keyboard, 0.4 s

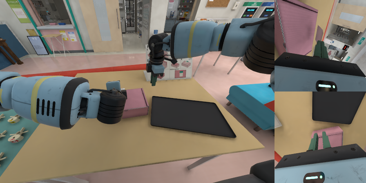R 91 310 431, -1 100 1, 17 1 -99, 15. L -99 293 341, -14 47 87, -8 -88 47, 0. Base. Head -9 41. Camera 1252, 0 66 75, 100 0 0

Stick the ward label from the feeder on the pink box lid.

L> d47 f10 w9
